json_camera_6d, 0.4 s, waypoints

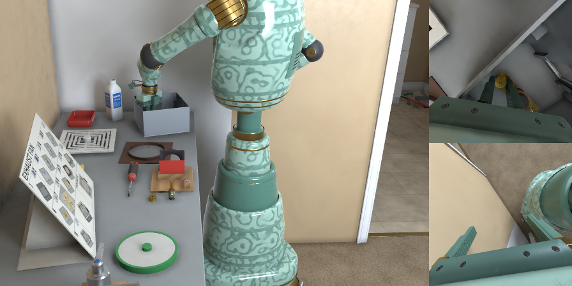R 212 -132 2195, 32 82 48, -31 57 -76, 110. L -280 -102 2058, -8 91 40, 60 -28 75, 24. Base. Camera 1579, 2 -91 -41
{"right": {"position": [0.212, -0.132, 2.195], "rotation": [0.895, -0.099, -0.434, -0.307, 0.569, -0.763], "gripper": 0.110}, "left": {"position": [-0.280, -0.102, 2.058], "rotation": [-0.797, -0.302, 0.523, 0.599, -0.279, 0.750], "gripper": 0.024}, "base": [0.000, 0.000, 0.000]}

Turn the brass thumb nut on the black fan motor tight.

{"right": {"position": [0.212, -0.132, 2.194], "rotation": [0.895, -0.099, -0.434, -0.307, 0.569, -0.763], "gripper": 0.110}, "left": {"position": [-0.278, -0.101, 2.058], "rotation": [-0.621, -0.359, 0.696, 0.779, -0.189, 0.598], "gripper": 0.014}, "base": [0.000, 0.000, 0.000]}
